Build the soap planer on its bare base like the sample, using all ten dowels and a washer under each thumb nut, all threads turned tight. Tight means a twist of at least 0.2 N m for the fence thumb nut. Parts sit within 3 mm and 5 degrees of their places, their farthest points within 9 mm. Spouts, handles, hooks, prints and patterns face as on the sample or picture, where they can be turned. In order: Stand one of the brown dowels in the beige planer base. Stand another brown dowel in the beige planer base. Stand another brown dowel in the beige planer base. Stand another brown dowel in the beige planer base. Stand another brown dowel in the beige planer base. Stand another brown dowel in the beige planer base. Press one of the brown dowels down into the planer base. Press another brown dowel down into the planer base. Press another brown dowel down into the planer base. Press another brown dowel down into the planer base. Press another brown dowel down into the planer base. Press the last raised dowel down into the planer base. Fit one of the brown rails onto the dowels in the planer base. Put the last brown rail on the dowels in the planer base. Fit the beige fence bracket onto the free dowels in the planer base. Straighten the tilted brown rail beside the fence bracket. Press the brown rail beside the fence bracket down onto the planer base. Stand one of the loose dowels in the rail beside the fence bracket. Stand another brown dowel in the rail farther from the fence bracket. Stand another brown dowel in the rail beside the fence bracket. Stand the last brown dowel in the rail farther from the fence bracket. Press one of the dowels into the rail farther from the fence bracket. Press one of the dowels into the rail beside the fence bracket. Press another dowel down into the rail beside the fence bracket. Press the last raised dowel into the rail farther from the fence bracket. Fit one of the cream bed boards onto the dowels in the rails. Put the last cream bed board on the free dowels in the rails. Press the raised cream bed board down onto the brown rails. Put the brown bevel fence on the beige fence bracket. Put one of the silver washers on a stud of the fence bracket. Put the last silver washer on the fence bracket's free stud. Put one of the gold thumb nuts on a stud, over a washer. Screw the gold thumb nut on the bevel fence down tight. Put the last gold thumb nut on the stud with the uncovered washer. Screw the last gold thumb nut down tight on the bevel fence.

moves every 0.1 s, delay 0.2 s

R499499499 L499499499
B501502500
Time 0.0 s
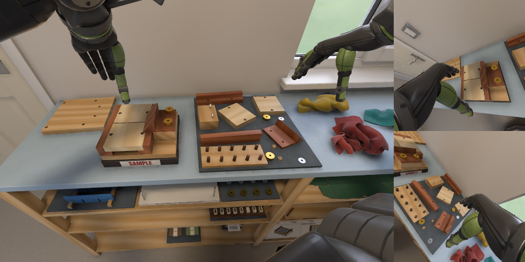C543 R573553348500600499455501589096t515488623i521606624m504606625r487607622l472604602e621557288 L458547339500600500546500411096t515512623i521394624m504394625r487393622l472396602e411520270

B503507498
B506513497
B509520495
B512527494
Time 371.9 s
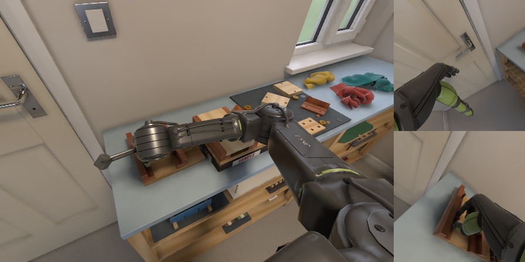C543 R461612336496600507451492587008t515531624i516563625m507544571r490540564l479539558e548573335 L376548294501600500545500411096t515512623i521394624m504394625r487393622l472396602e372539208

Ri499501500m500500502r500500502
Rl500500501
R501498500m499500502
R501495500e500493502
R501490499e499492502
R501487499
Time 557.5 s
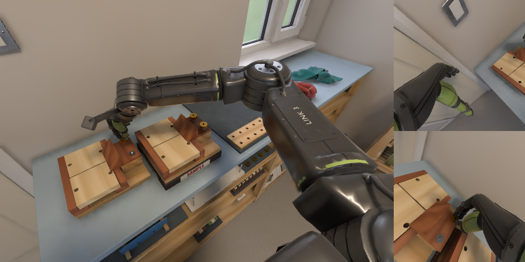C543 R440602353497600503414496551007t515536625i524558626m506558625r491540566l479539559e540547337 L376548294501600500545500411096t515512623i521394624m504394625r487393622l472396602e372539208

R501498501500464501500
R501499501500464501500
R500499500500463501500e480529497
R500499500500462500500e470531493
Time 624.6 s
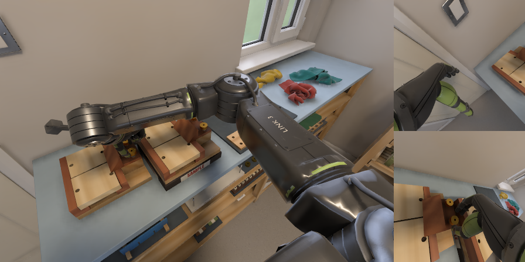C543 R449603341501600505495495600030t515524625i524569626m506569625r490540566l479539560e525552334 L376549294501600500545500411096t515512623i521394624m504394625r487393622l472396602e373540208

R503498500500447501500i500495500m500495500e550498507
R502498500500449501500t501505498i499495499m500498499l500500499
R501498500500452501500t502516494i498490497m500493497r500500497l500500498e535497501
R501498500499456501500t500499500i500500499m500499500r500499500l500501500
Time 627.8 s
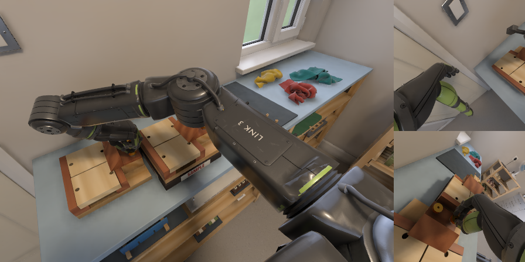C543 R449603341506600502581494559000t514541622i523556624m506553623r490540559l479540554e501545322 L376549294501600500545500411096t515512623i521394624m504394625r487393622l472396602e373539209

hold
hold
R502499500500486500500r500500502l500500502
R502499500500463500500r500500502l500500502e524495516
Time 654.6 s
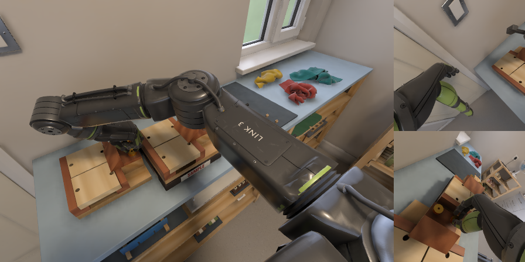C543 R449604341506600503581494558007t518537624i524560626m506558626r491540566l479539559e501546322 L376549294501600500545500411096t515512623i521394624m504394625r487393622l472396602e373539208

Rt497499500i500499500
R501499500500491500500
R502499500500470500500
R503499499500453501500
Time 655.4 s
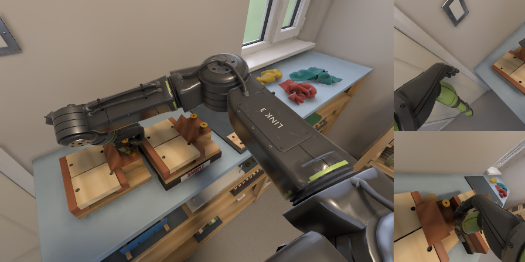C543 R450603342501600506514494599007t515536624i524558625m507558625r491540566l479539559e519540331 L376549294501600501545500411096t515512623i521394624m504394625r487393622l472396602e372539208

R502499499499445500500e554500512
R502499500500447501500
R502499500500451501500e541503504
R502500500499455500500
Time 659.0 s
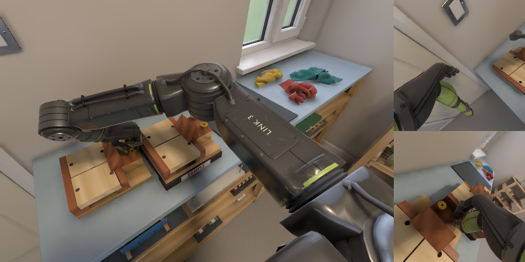C543 R450604341503600504545495589008t518536624i524559626m506558626r491540566l479539559e512543328 L376549294501600500545500411096t515512623i521394624m504394625r487393622l472396602e373539208

R502499499500445500500e548490515
R502500499499445500500
R502499499499445500500
R502499500500448501500e545503506
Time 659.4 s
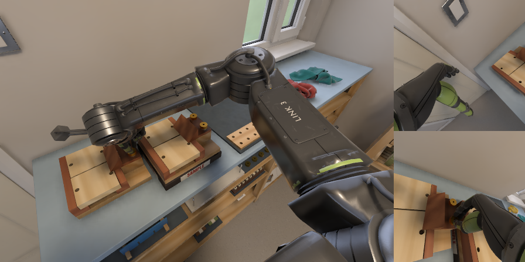C543 R450603341499600505465495594007t515536625i523557626m506558626r491540566l479539559e533540335 L376549294501600501545500411096t515512623i521394624m504394625r487393622l472396602e373539208

R502499501500453501500
R502500501499457500500
R501500501499462500500
R500499502500466501500
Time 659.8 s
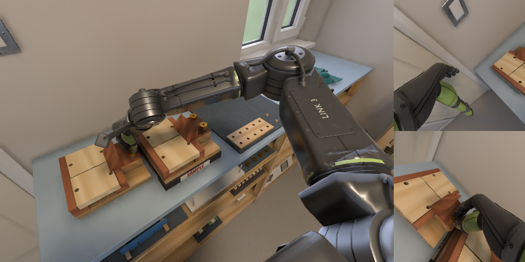C543 R450603341496600502412496547007t515536625i523557626m506558626r491540566l479539559e549541337 L376549294501600501545500411096t515512623i521394624m504394625r487393622l472396602e372539208

R500499502500468501500
R501499501500467501500e501523502
R501499501500466500500e494537503
R501499501500466500500e485543501
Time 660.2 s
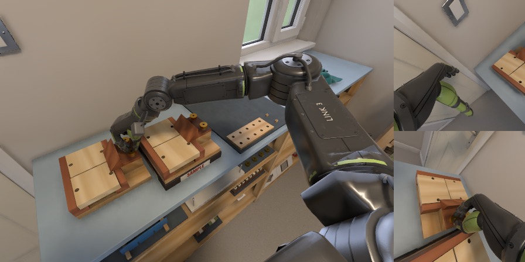C543 R450603342495600500400495500007t515536625i523557626m506558626r491540566l479539559e551546338 L376548294501600501546500411096t515512623i521394624m504394625r487393622l472396602e372539208

R501503500500474501500
R502509499500487501500
R502508499501506500500
R503508499501524498500i500501500
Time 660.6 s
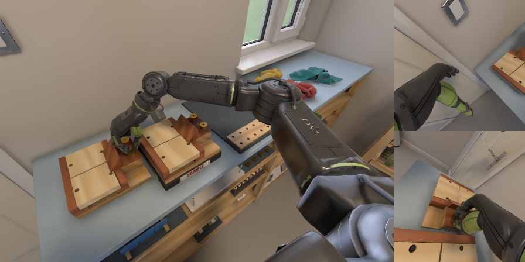C543 R449604342494600497407493465006t515536625i523557626m506558625r491540566l479539559e547559337 L376549294501600500545500411096t515512623i521394624m504394625r487393622l472396602e372539208

R503508499500534498500
R503508499500537499500t501500500i501502500e511490500 Le500500500
R503508498500536499500t502500500e505496500 Le500500499
R503508498500536499500i501503500
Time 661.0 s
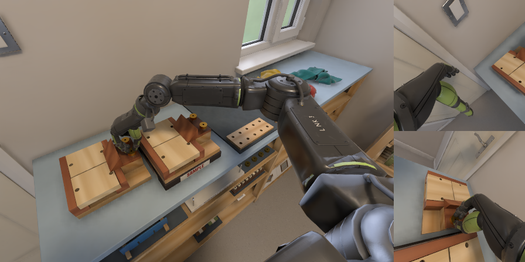C543 R449604342494600500400494507006t514536624i523556625m506558625r491540566l479539559e552555338 L376549294501600501545500411096t515512623i521394624m504394625r487393622l472396602e372539208

R502508498499539499500
R502508498500543500500
R501507498500546500500i500502501
R501507498500551500500t503500500i500502501e457501497
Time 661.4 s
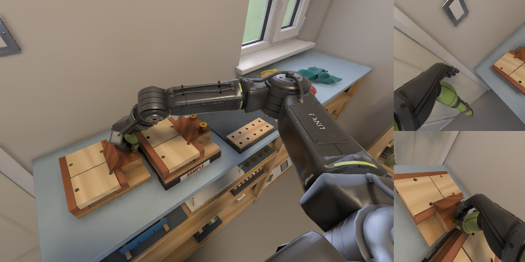C543 R449604342496600504425494566007t514536624i524558625m506558625r491540566l479539559e548554338 L376549294501600501545500411096t515512623i521394624m504394625r487393622l472396602e372539208

R500507498500555500500i500500501
R499507499500555499500m500500501
R499507499500555499500t504501500i500498500e444500485
R499507499500556500500e445484480 Le500500500
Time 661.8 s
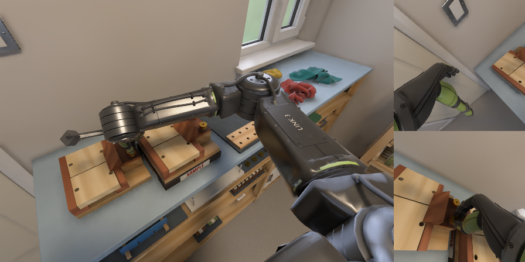C543 R449604342500600505485495599008t514535624i524559626m506557625r491540566l479539559e528554336 L376548294501600501546500411096t515512623i521394624m504394625r487393622l472396602e372539209

R499507500501556500500e447478476
R498507501502556500500e452492474
R498505501502551500500t505502500i499499499e459498474
R499500501501531501500e475493483
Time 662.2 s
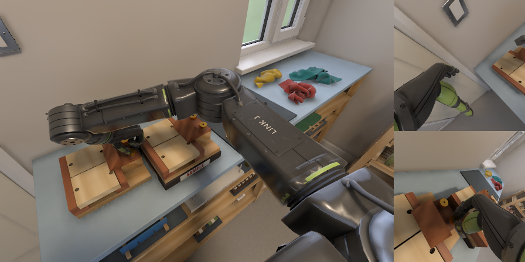C543 R449605342505600503562494578007t513535624i524558626m506557625r491540566l479539559e507548327 L376549294501600501545500411096t515512623i521394624m504394625r487393622l472396602e372539209

R500496502m501500501
R501496502
Rt500500501
Rt499501500
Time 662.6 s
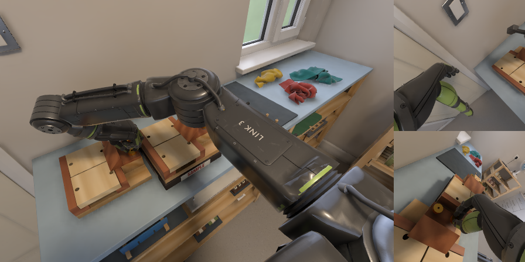C543 R449603341505600502581495559006t518536624i523557625m507558626r491540566l479539559e502545322 L376548294501600500546500411096t515512623i521394624m504394625r487393622l472396602e373538208

R501498500501500500500t498500500m499500499
Rt497499499
Rt498499500
R502499500500495500500
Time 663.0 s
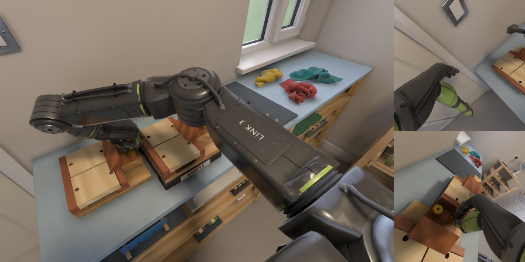C543 R449603341505600503581494559006t516537624i523557625m506558625r491540566l479539559e501545322 L376548294501600501545500411096t515512623i521394624m504394625r487393622l472396602e373538208

R502499499500475500500
R502498499500455500500e531493519
R503498499500447501500
R503499499500446501500
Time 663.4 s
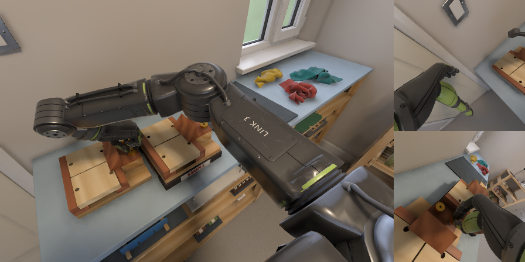C543 R450603342504600505555494583007t515536625i523557625m506558625r491540566l479539559e509543326 L376548294501600500545500411096t515512623i521394624m504394625r487393622l472396602e373538208

R503499499500445500500e549490518
R502499499500445500500
R502500499499445500500e552497512
R502500499499446500500
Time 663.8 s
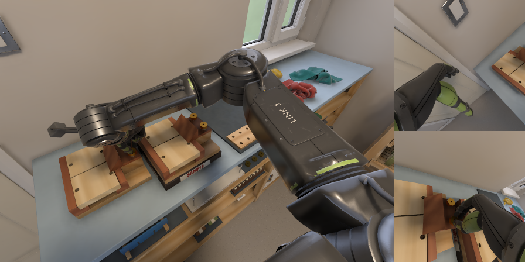C543 R450603342499600506477494597007t515536625i523557625m506558625r491540566l479539559e529540334 L376549294501600501545500411096t515512623i521394624m504394625r487393622l472396602e373539208

R502499500500450501500
R502500500499454501500e534502502
R502499501499459500500
R501498502499464501500
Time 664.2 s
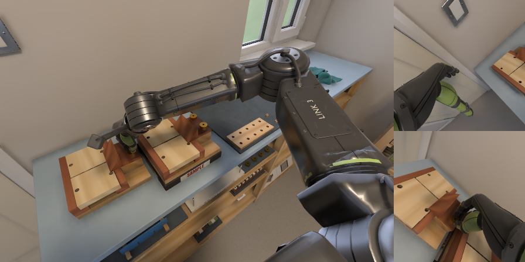C543 R450604341496600503417495555007t515536625i523557625m506558625r491540566l479539559e547541337 L376549294501600500545500411096t515512623i521394624m504394625r487393622l472396602e372539208

R500499502499467501500
R501499502500468500500
R501499501501467500500e496531503
R501499500500466501500e491543502
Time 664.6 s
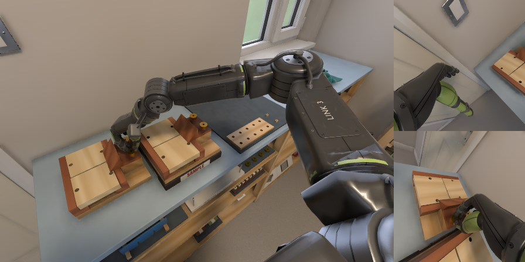C543 R450603342495600500400495507007t515536625i523557625m506558625r491540566l479539559e551544337 L376549294501600500545500411096t515512623i521394624m504394625r487393622l472396602e372539208

R501501500500467501500e485542500
R501505500500479501500
R501508499500495500500
R502507499501514499500
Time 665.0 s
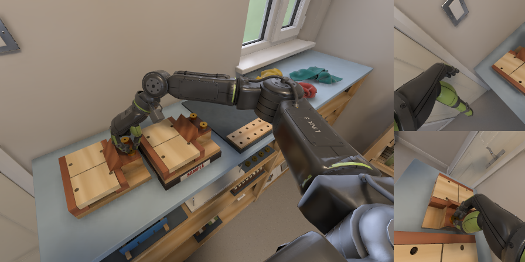C543 R449605342495600497406494465006t515536625i523557625m506558625r491540566l479539559e547559337 L376549294501600501545500411096t515512623i521394624m504394625r487393622l472396602e372539207

R502508499501529499500
R503508499500536500500i501501501
R503508499500537500500e509492500 Le500501501
R502508499499536499500e501497500 Le500501502
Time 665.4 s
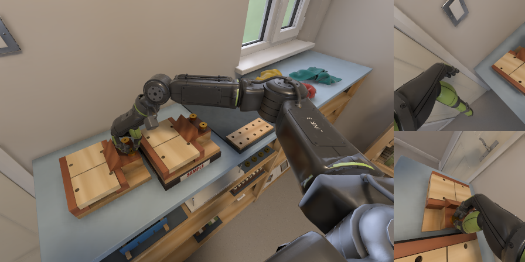C543 R449605342494600500400494499006t514536624i523556625m506558625r491540566l479539559e551555338 L376549294501600501545500411096t515512623i521394624m504394625r487393622l472396602e372539208

R502508498499536499500t502500500
R502508498500540499500i500503501
R501508498500544499500t503500500
R501507498500549499500i500504501
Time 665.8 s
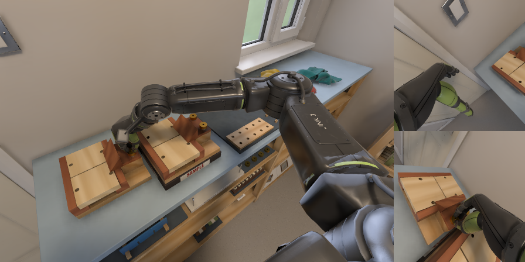C543 R449604342495600502414495551005t513536624i524555625m506558625r491540566l479539559e549554338 L376549294501600500545500411096t515512623i521394624m504394625r487393622l472396602e372539208

R501507499500553499500m501500501e454501496
R501507500501555499500t504499501i501505502
R501507499501556499500t504500500i501506502
R500507499500556500500t506501500e444494483 Le500500501
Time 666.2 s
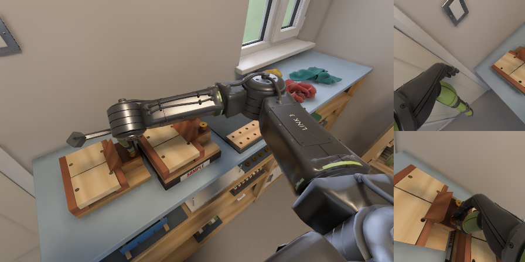C543 R449604342499600505472495596006t512535624i523556625m507558625r491540566l479539559e532554337 L376549294501600501546500411096t515512623i521394624m504394625r487393622l472396602e372539209

R500508499500556500500t506501500i500503501m499499501e445478478
R501507499500556499500i500498499m499497501e448483475
R502507499500556499500t507502500e455498474
R501503500501544500500i500498499m499494498e467498478
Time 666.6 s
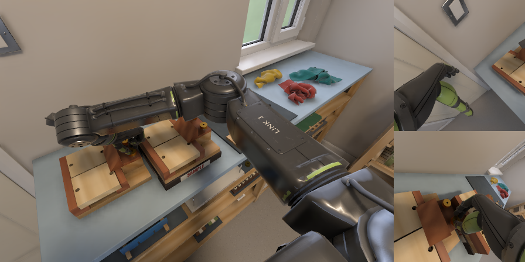C543 R449605342504600504552495585010t514536624i524560626m507562627r491540566l479539559e510549328 L376549294501600501545500411096t515512623i521394624m504394625r487393622l472396602e372539209

R500498501502522500500i500499500m499494498e481491486
R500496501501494501500m499493497
R501496501501467501500e522491514
R502496501501451501500m500492496e536491521
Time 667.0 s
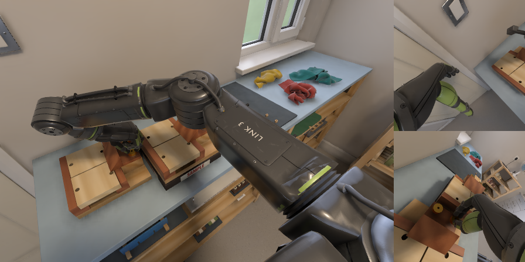C543 R449604341506600502577494564009t518536625i524558626m506561627r491540566l479539559e503545323 L376549294501600500546500411096t515512623i521394624m504394625r487393622l472396602e373539209

R502497500501445501500t500502500e542488521
R502498499501445501500t498502500m500498499
R503499499500445501500t496500500m500503501
R503499500500445500500t496500500m500504502e552494514
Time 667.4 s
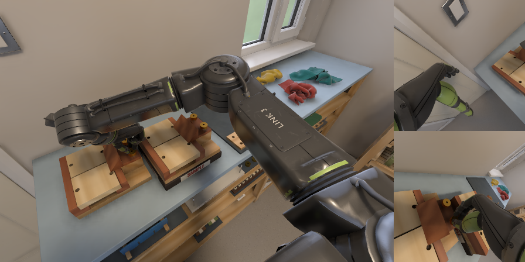C543 R449604341501600505510494599004t519536625i524558626m506553624r491540566l479539559e520541332 L376549294501600501545500411096t515512623i521394624m504394625r487393622l472396602e373539208

R503499500500445500500m500503501
R502499500499447501500
R502500500499452501500e540504504
R502499501500456501500
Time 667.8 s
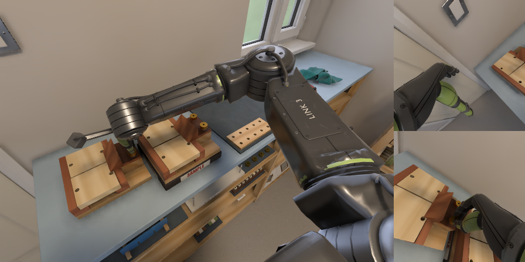C543 R450604341497600504435495576006t515536625i524558626m506557625r491540566l479539559e542541337 L376549294501600500545500411096t515512623i521394624m504394625r487393622l472396602e372539208

R501499502500461501500
R501499502499466500500
R501499502499468500500
R501499502500467501500e502522502
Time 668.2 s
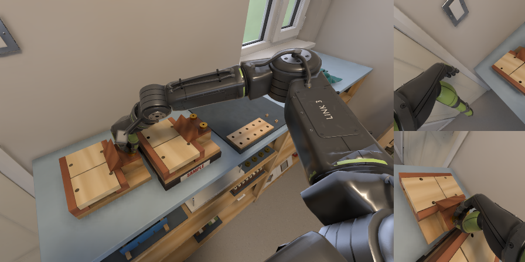C543 R450604341496600501404496526006t515536625i524558626m506557625r491540566l479539559e551542337 L376549294501600500545500411096t515512623i521394624m504394625r487393622l472396602e372539208

R501500501500466501500e495538503
R501499501500465500500e487544501
R501501500500471500500
R501508499500485501500
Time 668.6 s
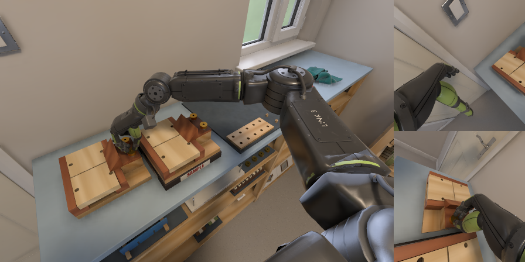C543 R449603342495600498403495477006t515536625i524558626m506557625r491540566l479539559e549555338 L376549294501600501545500411096t515512623i521394624m504394625r487393622l472396602e372539208

R501508499501503501500
R503508500501521499500
R503508500500533499500t500500499
R502508500500537499500e512490500 Le500500500
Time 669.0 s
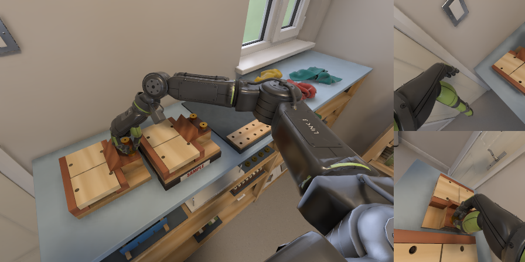C543 R449604342494600498403494477006t514536625i524557625m506558625r491540566l479539559e549558338 L376549294501600501545500411096t515512623i521394624m504394625r487393622l472396602e372539208

R503508500500536499500m500499500e506496500 Le500500500
R503508500500536499500t504501500i500503501e499499500 Le500500500
R504508500500539499500i500504501
R504507501500543499500t505502500i500501500
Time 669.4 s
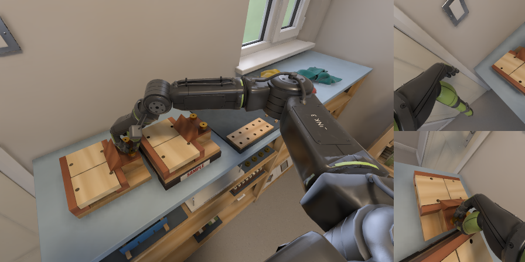C543 R449604342494600501404494529009t512534624i524557625m507560625r491540566l479539559e552554338 L376549294501600501545500411096t515512623i521394624m504394625r487393622l472396602e372539209

R502507500500546500500t505501501m499495499
R501507498500550500500t505500501m500495499e461501498
R500507498500554500500t507500501
R499506498501556499500t509499501i500499500
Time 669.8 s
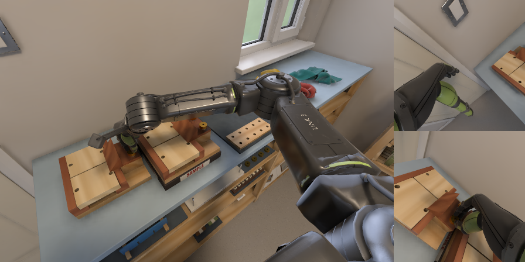C543 R449605342497600503443495582006t511537624i524558625m506559626r491540566l479539559e541554338 L376548294501600500545500411096t515512623i521394624m504394625r487393622l472396602e372539208

R498506497501556499500t511498501m500498499e441502485
R497506497501556500500t513498501e442486481 Le500499499
R497506498501556500500t516498501i500503501e444479476
R497505499501556500500t519497502e450490474
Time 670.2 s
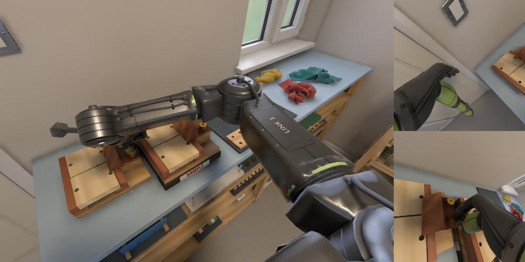C543 R450605342502600505521495598003t506538623i524555624m506556625r491540566l479539559e518552332 L376549294501600500545500411096t515512623i521394624m504394625r487393622l472396602e372539208

R496504499501554501500t522497502i499505502m500499499e455497473
R497500500501536501500t523496502m500501500e472495481
R498495502501515501500t520494502i499504502
R501494503t511493501i501500500m500502501e497492497
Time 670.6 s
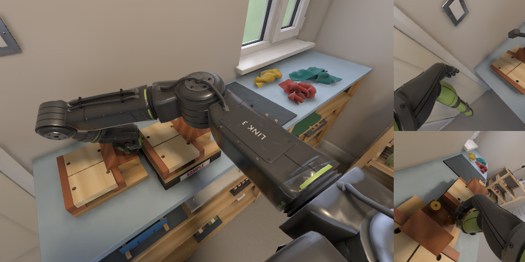C543 R449605341506600503579494561002t519540624i523559626m506556625r491540566l479539559e502548323 L376549294501600501545500411096t515512623i521394624m504394625r487393622l472396602e372539209

R502494501i501498499
R502496500t503497500m500501500
Rt501499500
R501498501t489497500i500505500m500505500
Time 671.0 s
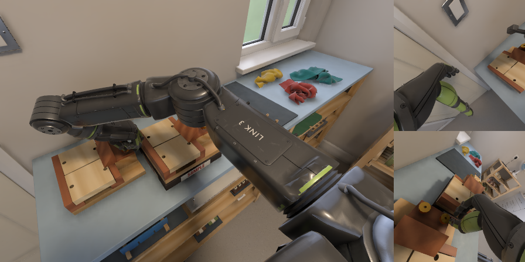C543 R449603341505600503581494558010t529533625i524558625m506558625r491540566l479539559e501545322 L376548294501600500545500411096t515512623i521394624m504394625r487393622l472396602e373539208

R501491500500498500500t486490500i500514500m500514500
R501483500500495500500
R500479500500488500500e506482501
R500480501500481501500
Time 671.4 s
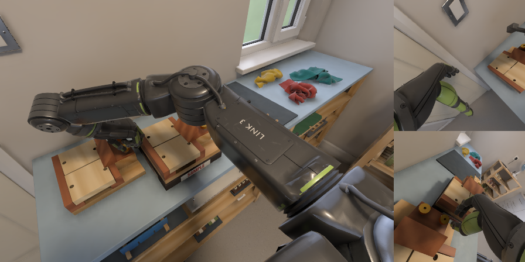C543 R449600341505600503579494561029t517525625i524569625m506569625r491540566l479539559e502543322 L376549294501600500545500411096t515512623i521394624m504394625r487393622l472396602e373539208

R500484501500475501500e516478506
R499489501500471501500e518476505
R499493501500469500500e520481506
R499496502500469500500e522490509
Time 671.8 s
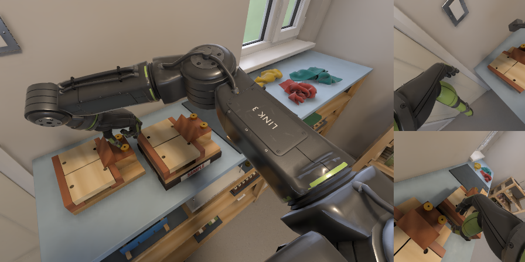C543 R448593342503600505553495585034t516523625i524571625m506572625r491540566l479539559e509533325 L376549294501600501545500411096t515512623i521394624m504394625r487393622l472396602e373539208

R499498502499469500500e524499512
R499499502499469501500
R499500502500469501500
R499499501500469500500
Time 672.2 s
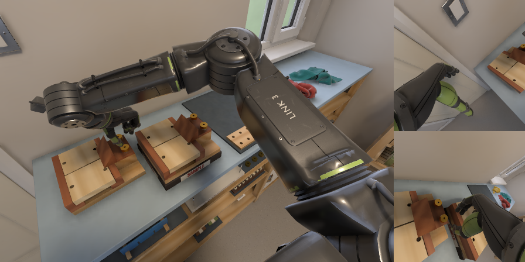C543 R447593343501600504509496600034t516522625i524571625m506572625r491540566l479539559e520531329 L376549294501600500545500411096t515512623i521394624m504394625r487393622l472396602e373539208

R499499501500469500500
R499499502499469501500e527503508
R499499502499469501500
R499499502500469500500
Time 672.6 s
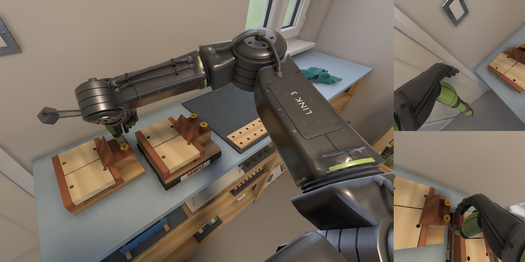C543 R446593344499600504463496593034t516522625i524571625m506572625r491540566l479539559e532532333 L376549294501600500545500411096t515512623i521394624m504394625r487393622l472396602e373539208

R499501502500469500500
R498501502500469500500e519508504
R499502502500469500500
R499503502500469500500
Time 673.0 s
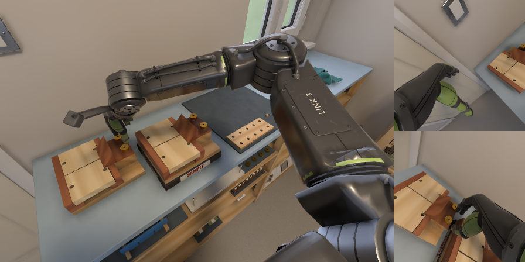C543 R444593345497600502425497566034t516522625i524571625m506572625r491540566l479539559e541535335 L376549294501600500545500411096t515512623i521394624m504394625r487393622l472396602e372539208

R499505502500471501500
R499507502500474501500
R500511501500480500500
R500514501500486500500e499511501
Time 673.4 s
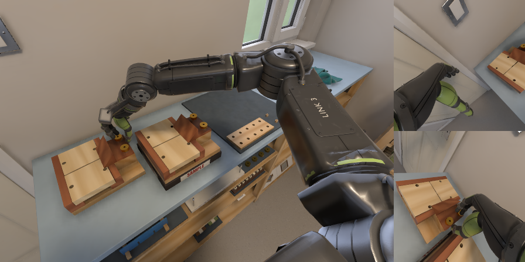C543 R443597346496600500403496525034t516522625i524571625m506572625r491540566l479539559e545541337 L376549294501600500545500411096t515512623i521394624m504394625r487393622l472396602e372539208

R501512500500492500500e498508501
R501508499
hold
hold
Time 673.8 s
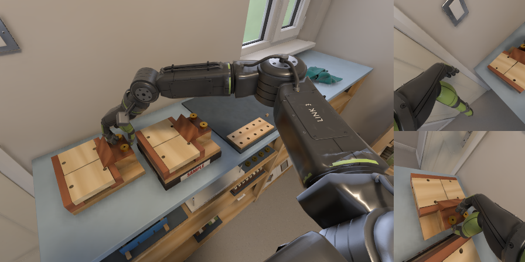C543 R443602346496600500401497516034t516522625i524571625m506572625r491540566l479539559e544545337 L376549294501600501545500411096t515512623i521394624m504394625r487393622l472396602e372539208

hold
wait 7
R501502500501500500500
R501504499
R501506499501500500500
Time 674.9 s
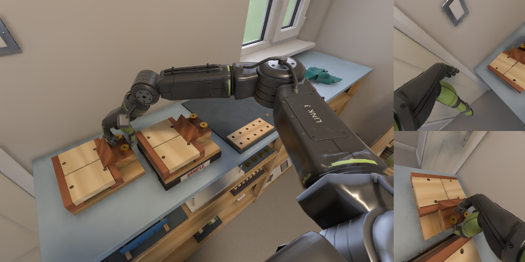C543 R443602346496600500401496516034t516522625i524571625m506572625r491540566l479539559e544546337 L376549294501600500545500411096t515512623i521394624m504394625r487393622l472396602e372539208

R501508499
R501509499
R501508499
R501505500
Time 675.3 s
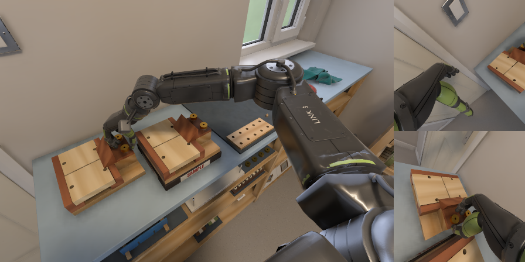C543 R443606346497600501401497516034t516522625i524571625m506572625r491540566l479539559e544547337 L376549294501600500545500411096t515512623i521394624m504394625r487393622l472396602e372539208

R502503500
hold
hold
hold
